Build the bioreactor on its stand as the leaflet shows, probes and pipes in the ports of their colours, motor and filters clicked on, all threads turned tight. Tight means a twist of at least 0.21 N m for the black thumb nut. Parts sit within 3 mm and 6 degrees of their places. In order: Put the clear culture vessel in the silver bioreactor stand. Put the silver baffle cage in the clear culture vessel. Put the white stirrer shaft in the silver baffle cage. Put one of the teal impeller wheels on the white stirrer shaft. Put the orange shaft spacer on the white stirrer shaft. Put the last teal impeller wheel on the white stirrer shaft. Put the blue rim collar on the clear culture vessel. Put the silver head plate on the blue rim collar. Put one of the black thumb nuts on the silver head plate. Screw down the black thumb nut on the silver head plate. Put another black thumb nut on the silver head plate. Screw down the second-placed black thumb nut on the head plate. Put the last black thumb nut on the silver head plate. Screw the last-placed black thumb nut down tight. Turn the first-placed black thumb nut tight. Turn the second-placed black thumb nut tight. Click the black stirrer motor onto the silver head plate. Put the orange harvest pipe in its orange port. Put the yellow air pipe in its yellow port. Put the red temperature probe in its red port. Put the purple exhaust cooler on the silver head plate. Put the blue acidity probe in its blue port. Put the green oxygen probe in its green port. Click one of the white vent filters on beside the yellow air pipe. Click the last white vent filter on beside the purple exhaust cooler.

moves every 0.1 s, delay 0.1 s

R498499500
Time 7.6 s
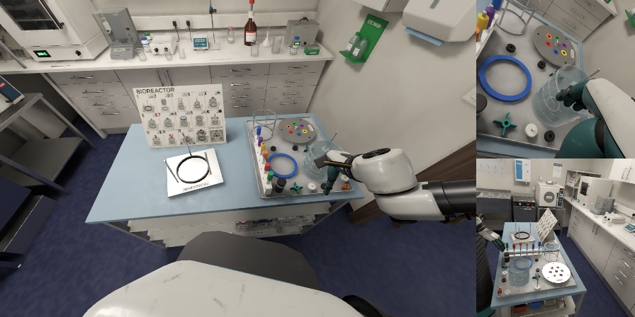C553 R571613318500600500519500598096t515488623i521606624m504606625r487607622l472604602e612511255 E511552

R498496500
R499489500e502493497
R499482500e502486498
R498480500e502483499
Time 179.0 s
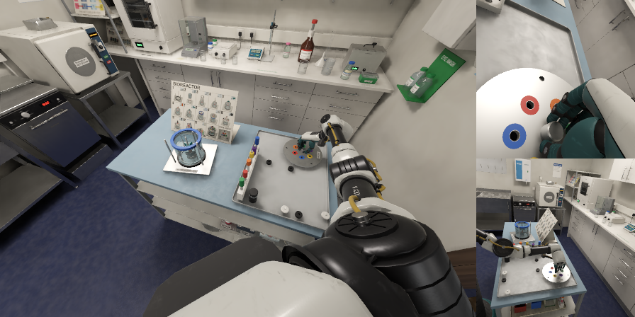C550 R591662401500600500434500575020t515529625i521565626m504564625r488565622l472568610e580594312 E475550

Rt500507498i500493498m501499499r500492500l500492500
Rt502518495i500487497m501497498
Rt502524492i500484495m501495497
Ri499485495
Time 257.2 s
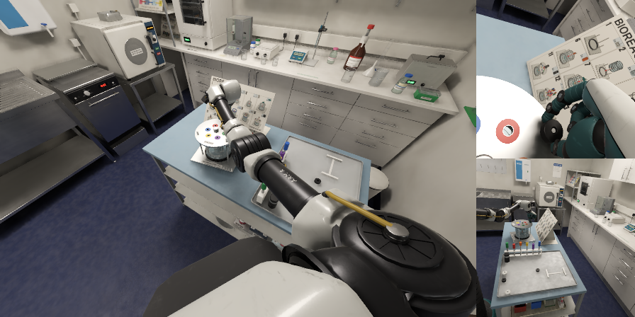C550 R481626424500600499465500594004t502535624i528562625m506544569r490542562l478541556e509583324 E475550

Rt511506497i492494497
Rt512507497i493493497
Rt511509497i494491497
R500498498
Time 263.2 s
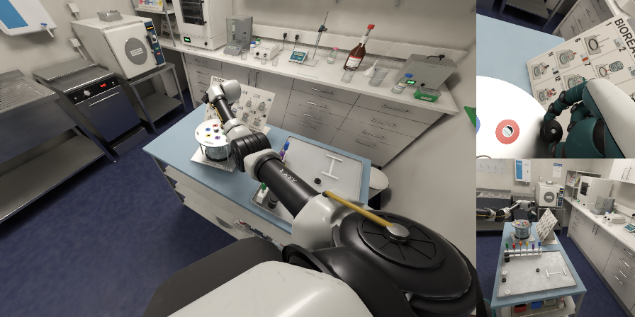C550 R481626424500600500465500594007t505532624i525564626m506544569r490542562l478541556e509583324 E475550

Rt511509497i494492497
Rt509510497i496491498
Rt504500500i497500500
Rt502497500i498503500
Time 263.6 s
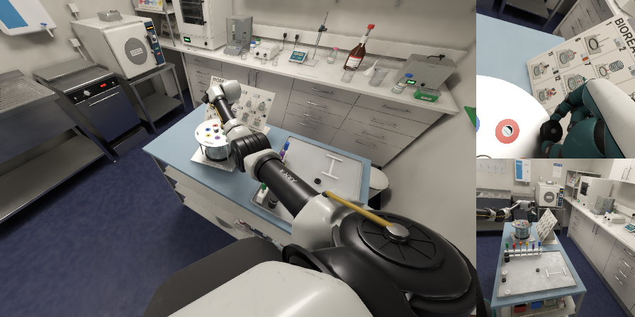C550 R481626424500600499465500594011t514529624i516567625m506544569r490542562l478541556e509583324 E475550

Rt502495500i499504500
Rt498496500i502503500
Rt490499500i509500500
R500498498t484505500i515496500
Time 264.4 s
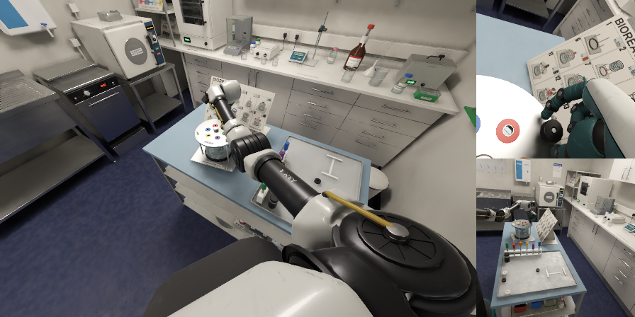C550 R481626424500600499465501594008t498531624i532564625m506544569r490542562l478541556e509583324 E475550

Rt508510499i494490498
Rt509505500i495493498
Ri495494498
Rt510504499i494494497
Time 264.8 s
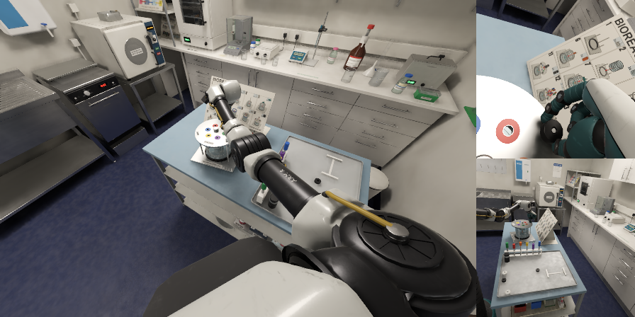C550 R481626424500600499465500594002t501536624i529561625m506544569r490542562l478541556e509583324 E475550

Rt511505498i493494497
Rt512505498i493494497
Rt513506497i493493497
Rt512508497i493491497
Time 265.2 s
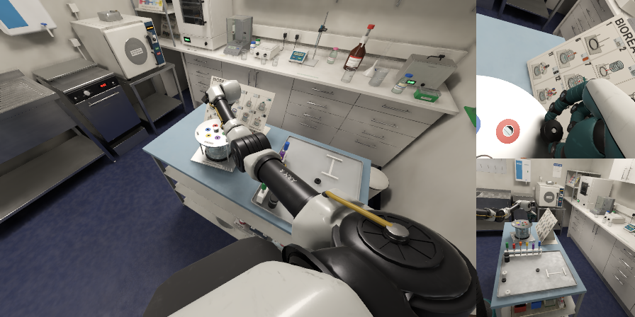C550 R481626424500600499465500594008t506532624i524565625m506544569r490542562l478541556e509583324 E475550

Rt510509497
Rt508510498i497490498
Rt503499500i498501500
Rt502496500i499504500
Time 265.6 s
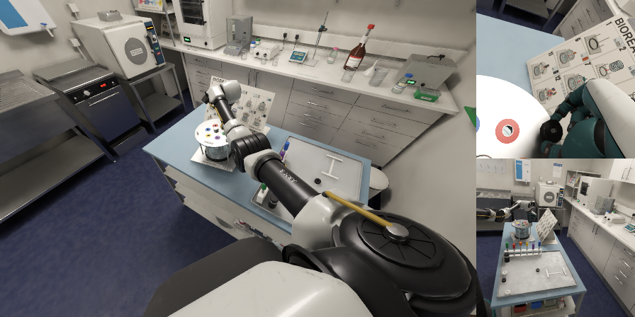C550 R481627424500600499465500594013t515529624i516568625m506544569r490542562l478541556e509583324 E475550

Rt499496500i500503500
Rt493498500i506501500
Rt486502500i513497500
Rt484507500i516493500
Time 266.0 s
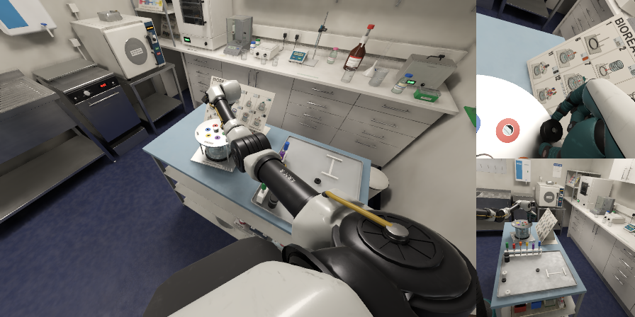C550 R481626424500600499465501594018t514525624i516571625m506544569r490542562l478541556e509583324 E475550

Rt488509500i511492500
Rt496509499i503492499
Rt505510499i497491498
Rt509510499i494490498
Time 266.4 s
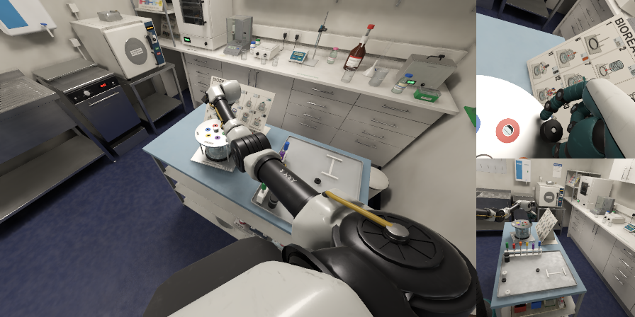C550 R481626424500600499465501594005t498533624i532563625m506544569r490542562l478541556e509583324 E475550

Rt509506500i494492498
Rt509506500
Rt509505499i494493497
Rt511505498i494493497
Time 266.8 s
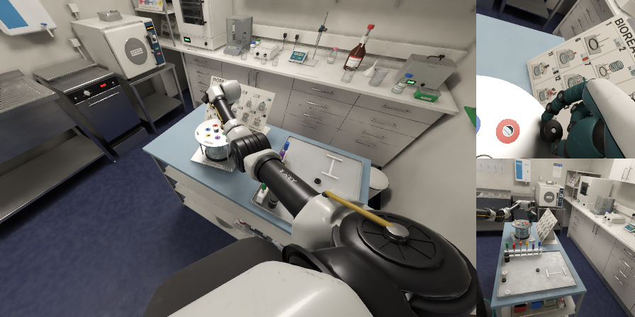C550 R481626424500600499465500594004t501535624i529563626m506544569r490542562l478541556e509583324 E475550

Rt512505498i492493497
Rt513506498i492493497
Rt513508498i493491497
Rt511510497i495490497
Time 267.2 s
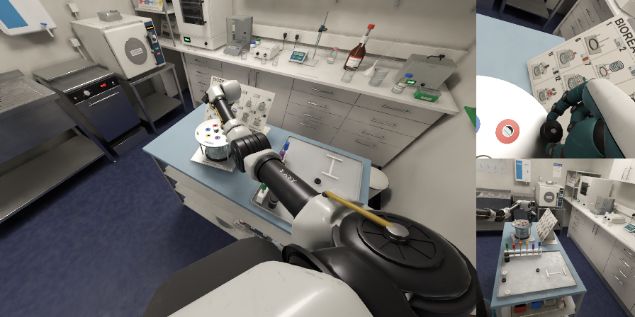C550 R481627424500600499465500594011t509530624i520567626m506544569r490542562l478541556e509583324 E475550

Rt508510497
Rt503499500i497500500
Rt502496500i498503500
Rt501496500i499503500
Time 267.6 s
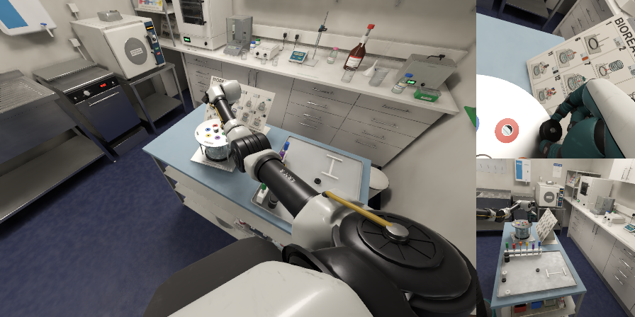C550 R481627424500600499465500594014t516528624i515569626m506544569r490542562l478541556e509583324 E475550

Rt496497499i503502499
Rt489500500i511499500
Rt483505500i515495500
Rt485508500i514492500
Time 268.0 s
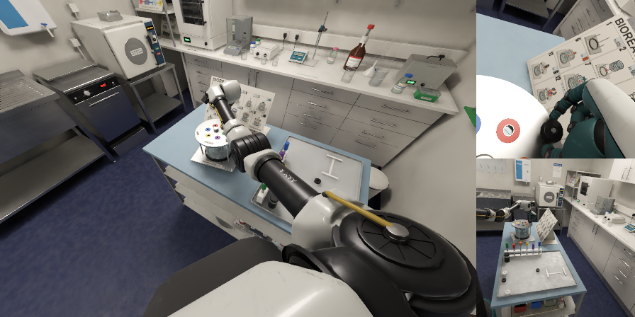C550 R481626424500600499465501594017t509525624i522571625m506544569r490542562l478541556e509583324 E475550

Rt493509499i507492499
Rt502510499i499491499
Rt507511499i494490498
Rt509507500
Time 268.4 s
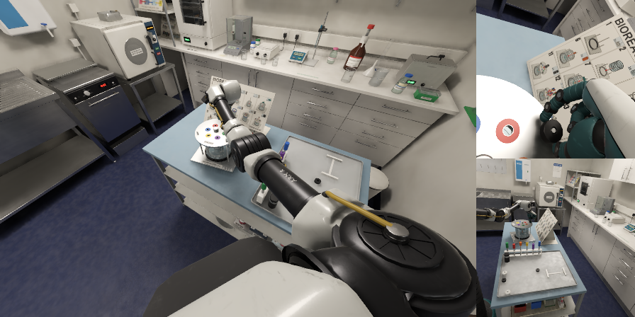C550 R481626424500600499465500594002t500536624i531561625m506544569r490542562l478541556e509583324 E475550

Ri495493498
R500499498t509505500i495494498
Rt510505499i494494498
Rt511505498i493494497
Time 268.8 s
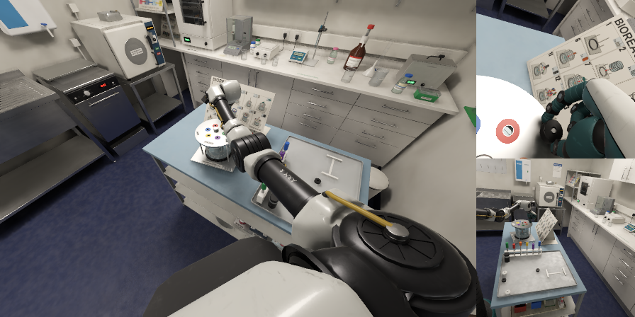C550 R481626424500600500465500594004t502534624i528562626m506544569r490542562l478541556e509583324 E475550

Rt512506497i493494497
Rt512507497i493493497
Rt511508497i493491497
Rt509509497
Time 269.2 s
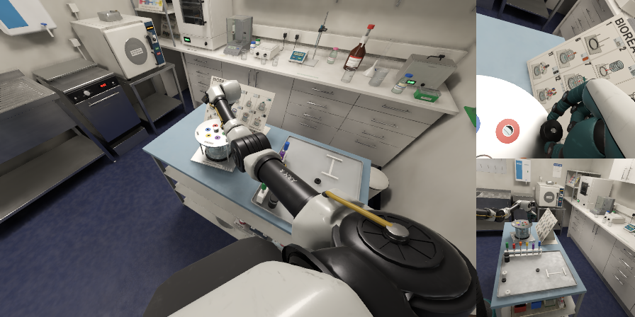C550 R481627424500600499465500594010t511530624i520567625m506544569r490542562l478541556e509583324 E475550

Rt504500500i496500500
Rt502497500i498502500
Rt502495500i499504500
Rt499496500i501503500
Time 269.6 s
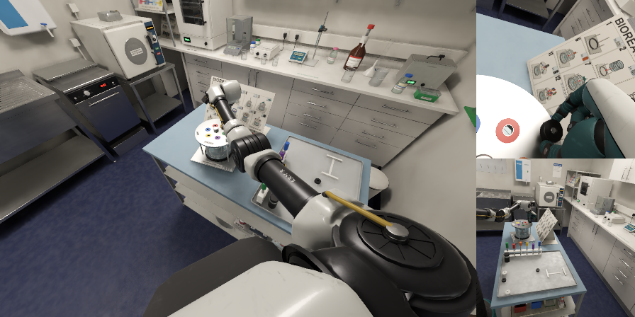C550 R481627424500600499465500594014t516528624i514569625m506544569r490542562l478541556e509583324 E475550

Rt492499500i508501500
Rt485504500i514497500
Rt484508500i516493500
Rt490509500i510492500
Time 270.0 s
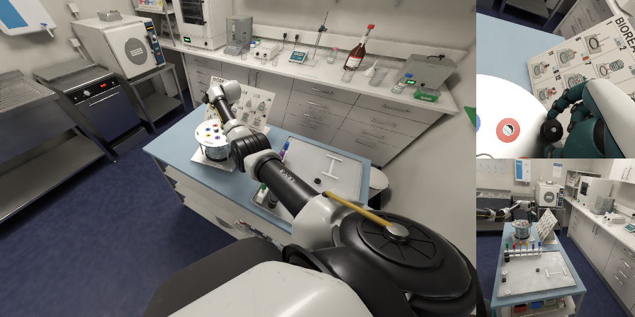C550 R481627424500600499465501594015t505527624i526570625m506544569r490542562l478541556e509583324 E475550

Rt498509499i502491499
Rt505510499i495490498
Rt508510499i494490498
Rt509505500i495493498
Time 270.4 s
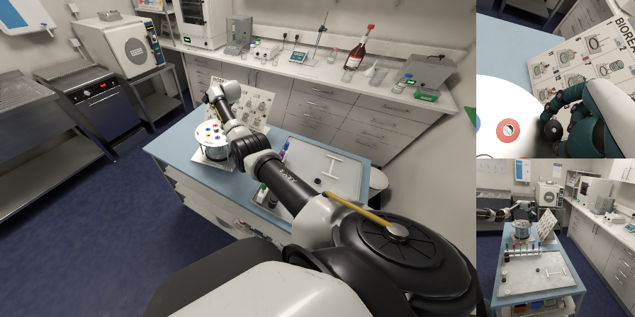C550 R481627424500600499465501594002t500536624i530561625m506544569r490542562l478541556e509583324 E475550

Ri495493498
Rt509504499i494494497
Rt510505498i493494497
Rt512505498i493494497
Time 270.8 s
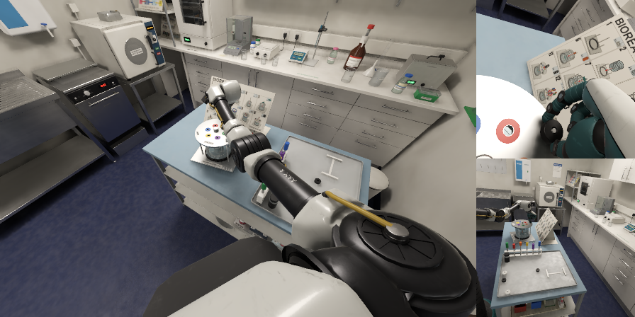C550 R481627424500600499465500594005t503534624i527563625m506544569r490542562l478541556e509583324 E475550

Rt512506498i492493497
Rt512508497i493492497
Rt511509497i495490497
Ri497490498
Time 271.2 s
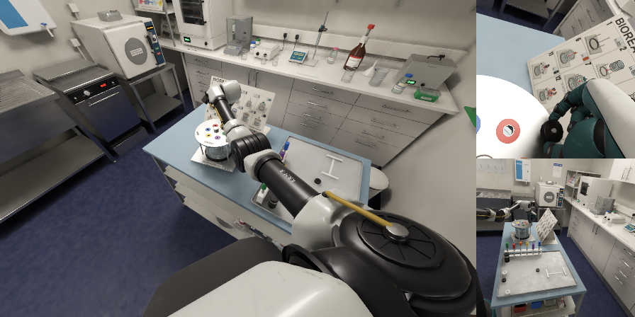C550 R481627424500600499465500594012t512529624i518568625m506544569r490542562l478541556e509583324 E475550

Rt504499500i498500500
Rt502496500i498503500
Ri499503500
Rt495497500i505502500
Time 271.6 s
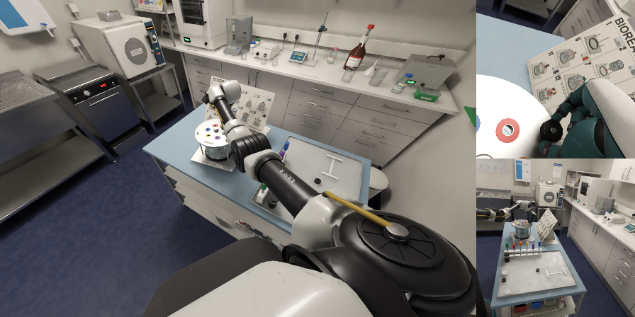C550 R481627424500600499465500594016t517527624i514570626m506544569r490542562l478541556e509583324 E475550

Rt487501500i512498500
Rt483506500i516494500
Rt486508499i513492499
Rt495509499i505492499
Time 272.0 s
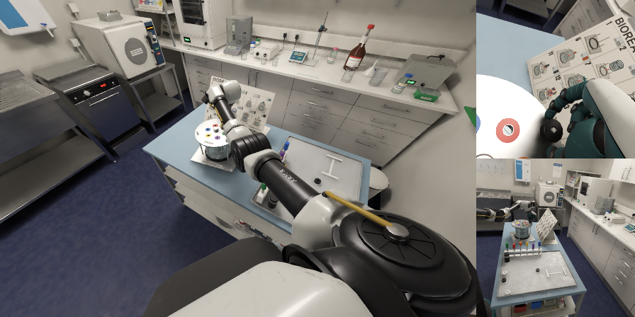C550 R481627424500600499465501594013t502528624i529568626m506544569r490542562l478541556e509583324 E475550

Rt503510499i497491498
Rt508511500i494490498
Rt509507500
Rt509506500i495492498
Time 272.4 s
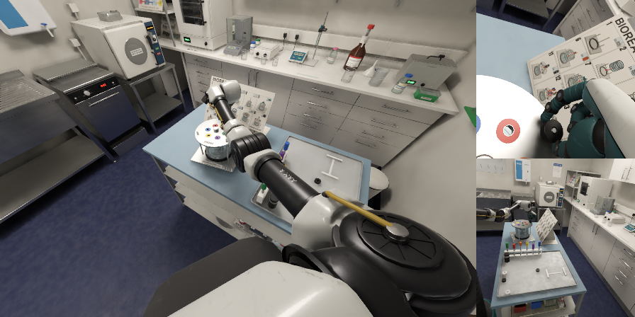C550 R481627424500600499465500594003t500535624i530562625m506544569r490542562l478541556e509583324 E475550

Rt509505499i494493498
Rt510505498i493493497
Rt512505498i493493497
Rt512506498i492493497
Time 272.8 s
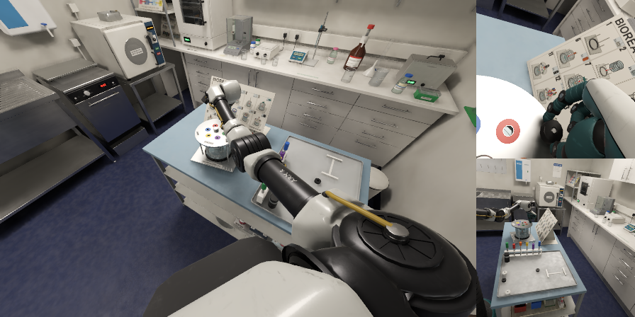C550 R481627424500600499465500594007t503533624i526564626m506544569r490542562l478541556e509583324 E475550

Rt513508498i493492497
Rt512509497i494490497
Ri496489497
Rt504500500i497499500
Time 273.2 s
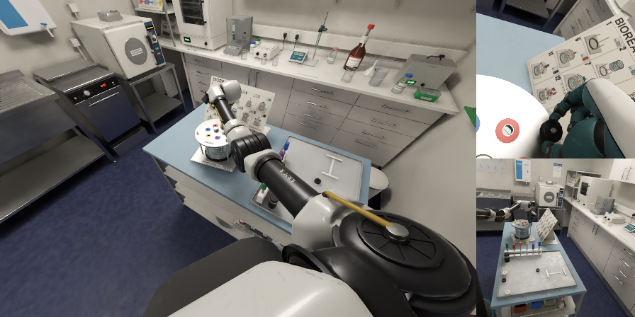C550 R481627424500600499465500594012t514529624i517568625m506544569r490542562l478541556e509583324 E475550

Rt502497500i498502500
Rt501496500i499503500
Rt497497499i502502499
Rt490499500i509500500
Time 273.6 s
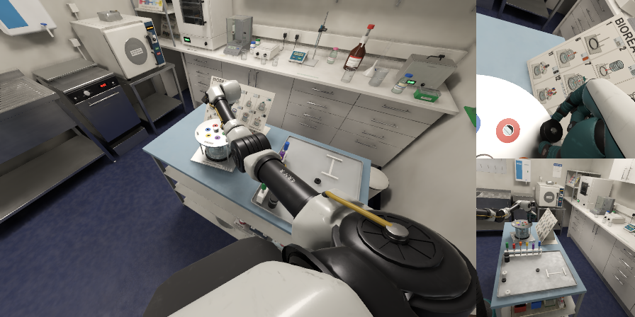C550 R481627424500600499465500594017t517526624i515571626m506544569r490542562l478541556e509583324 E475550

Rt484504500i515496500
Rt484508500i515492500
Rt491509500i508492500
Rt500510500i500491499
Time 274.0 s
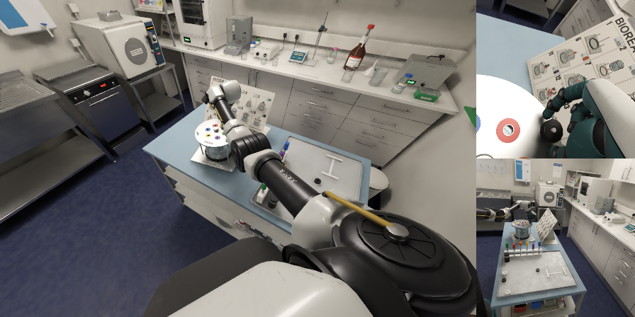C550 R481627424500600499465501594010t499530624i531566625m506544569r490542562l478541556e509583324 E475550

Rt507511499i495490498
Rt508510499i494490498
Rt509505500i495493498
Rt509504499i495494497
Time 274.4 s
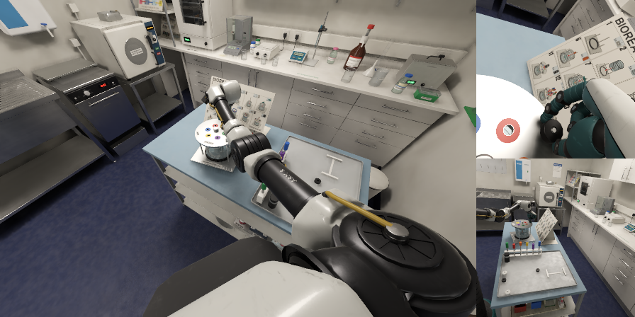C550 R481627424500600499465500594001t500536624i530561626m506544569r490542562l478541556e509583324 E475550

Rt510504499i494494497
Rt510505498i493494497
Rt511506498i492494497
Rt512507497i493493497
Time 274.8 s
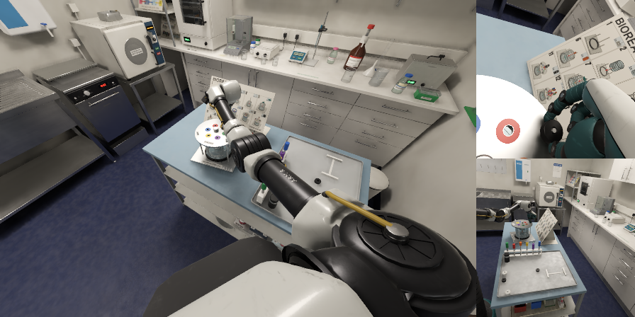C550 R481627424500600499465500594007t505532624i525565625m506544569r490542562l478541556e509583324 E475550

Rt511508497i493492497
Rt510509497
hold
Rt503498500i498501500
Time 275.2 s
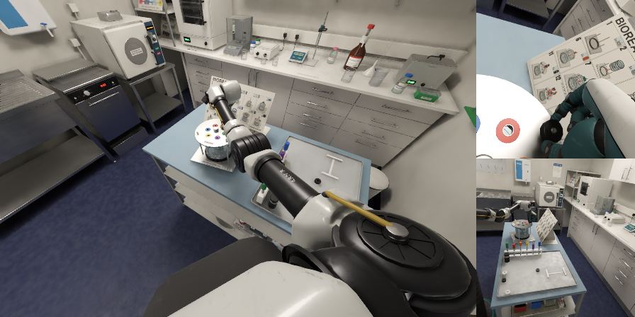C550 R481627424500600499465500594011t515530624i516567625m506544569r490542562l478541556e509583324 E475550

Rt502495500i499504500
Rt500495500i500504500
Rt493498500i506502500
Rt486502500i513498500
